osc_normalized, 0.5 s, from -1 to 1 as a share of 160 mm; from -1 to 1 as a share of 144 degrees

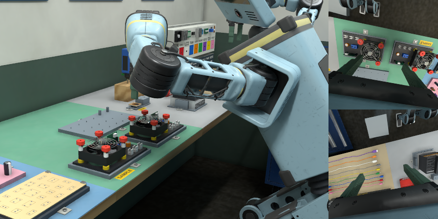R 376 -480 273, 0 0 -100, 0 100 0, 110. L 407 291 174, 0 0 -100, 4 100 0, 110. Base. Camera -185 1335 470, 43 -86 -28, -89 -46 4

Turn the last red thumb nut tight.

[0.000, 0.000, 0.000, 0.000, 0.000, 0.000, -1.00, 0.109, 0.380, 0.104, 0.000, 0.000, 0.204, -1.00, 0.000, 0.000, 0.000]
